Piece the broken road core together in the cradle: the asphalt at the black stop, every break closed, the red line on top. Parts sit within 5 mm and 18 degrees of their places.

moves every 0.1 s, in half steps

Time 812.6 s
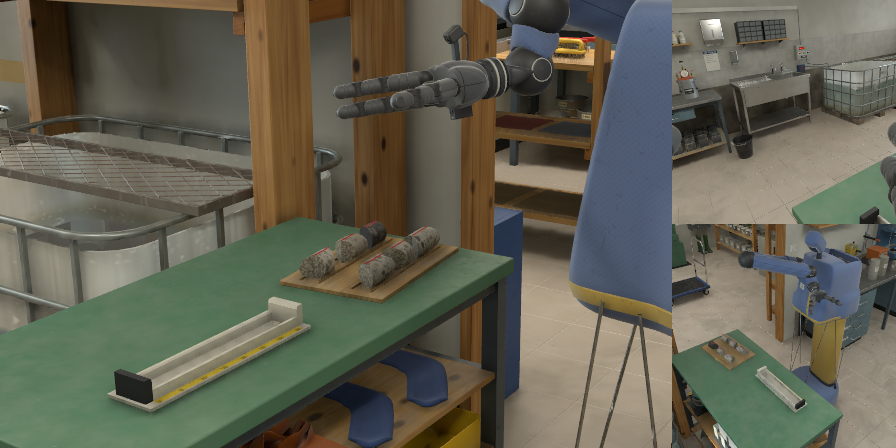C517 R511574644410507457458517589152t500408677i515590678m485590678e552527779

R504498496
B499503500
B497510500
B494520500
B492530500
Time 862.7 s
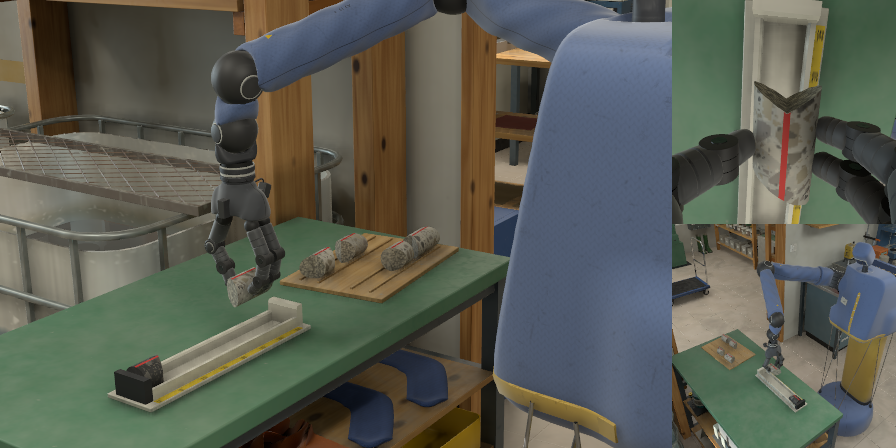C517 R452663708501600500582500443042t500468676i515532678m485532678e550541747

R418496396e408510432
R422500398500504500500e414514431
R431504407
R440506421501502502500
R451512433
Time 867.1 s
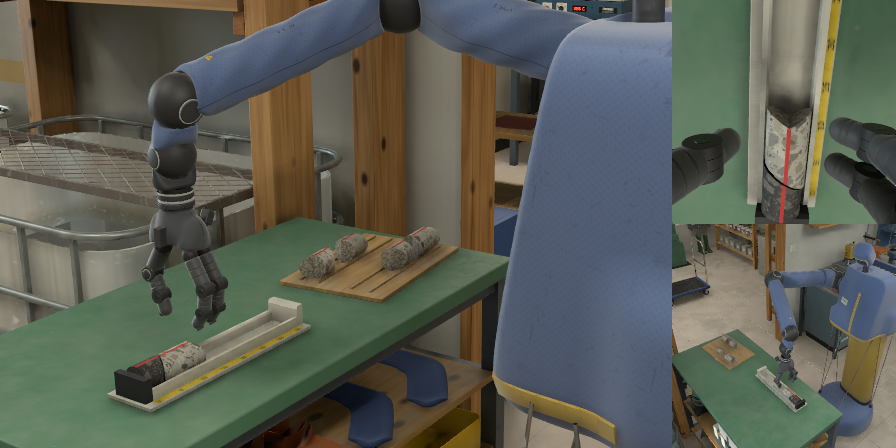C517 R432667688501600499581499441067t500455677i515544678m485544679e528545729

R557490608499498498500
R558496610502496499500
R558496612
R558498612500498500500
R558500612500498500500e566496547
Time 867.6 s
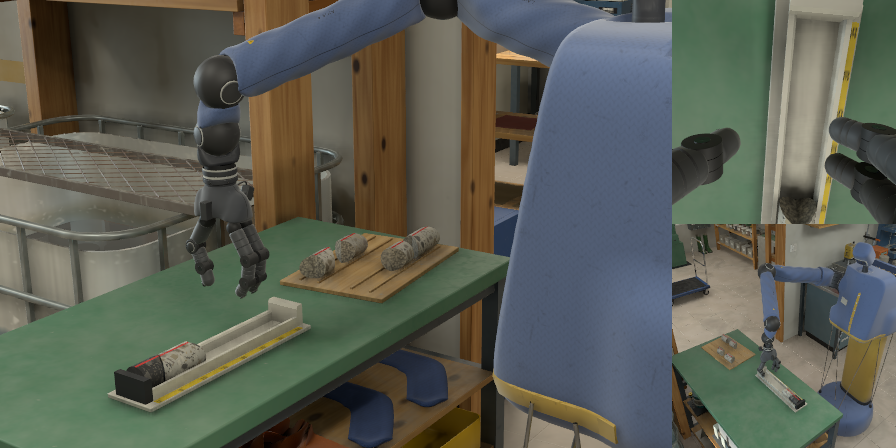C517 R448666719500600499582499443067t500454677i515544678m485544678e547542746

R558498612502498499500
R558496612502496499500
R558498610
R560498611502498499500
R560498611502498499500e554498527
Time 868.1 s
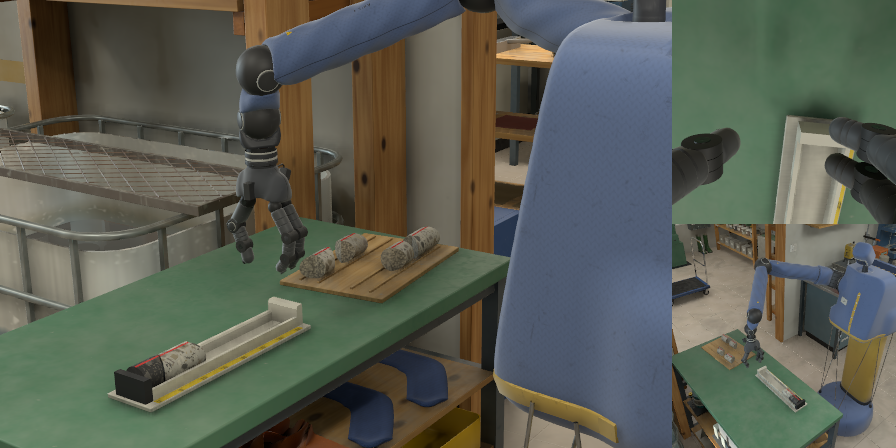C517 R463666750501600499584499445067t500454677i515544678m485544678e566541757

R558496610500498500500
R558496610500498500500
R560498611503496501500
R559498612e540506518
R559498612502498499500e531506513
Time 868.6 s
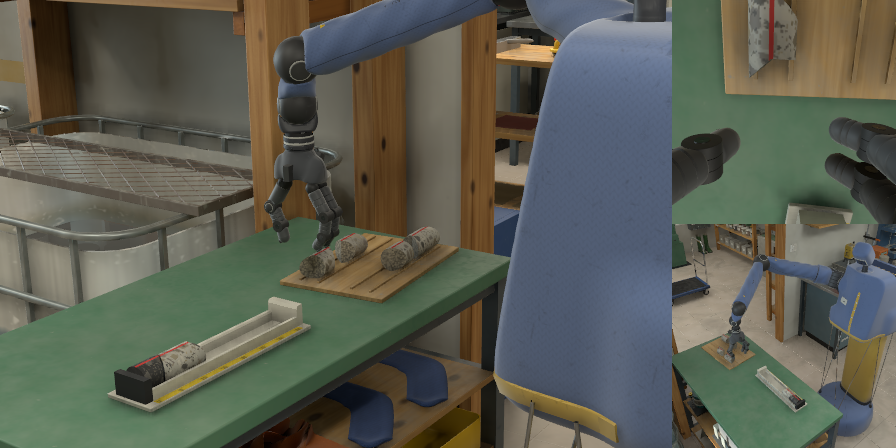C517 R479666782500600499585499447067t500454677i515544678m485544678e581541763

R558496610502498499500e530516514
R558498610503498501500e532534520
R559500609503498501500e527536518
R554504598502498499500
R545508585502498499500
